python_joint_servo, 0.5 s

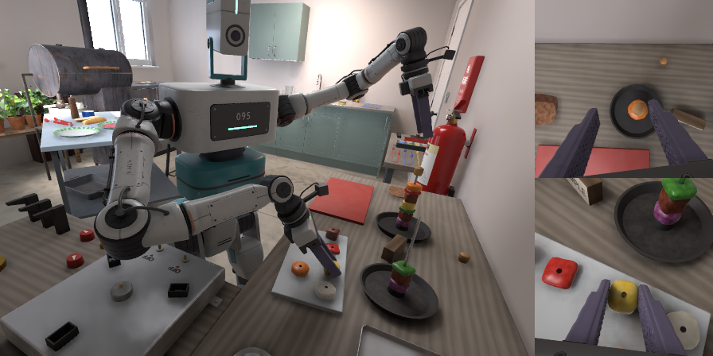R joints 62 27 -78 111 -134 65 34, 478 46 33, 40 47 -79, 76 -65 0, 36. L joints 132 66 -99 96 90 -107 -121, 472 437 334, 32 20 -93, 54 -84 0, 65. Torso joints 373. Base. Camera 762 -461 490, -68 63 -39, 66 75 6
right.servo_j([1.079, 0.471, -1.356, 1.938, -2.336, 1.134, 0.587])
right.gripper.move(0.036)
left.servo_j([2.299, 1.150, -1.726, 1.675, 1.568, -1.861, -2.117])
left.gripper.move(0.065)
torso.move(0.373)
base.move(0.000, 0.000, 0.000)

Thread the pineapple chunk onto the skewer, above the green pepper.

right.servo_j([1.189, 0.453, -1.277, 1.963, -2.199, 1.240, 0.576])
right.gripper.move(0.035)
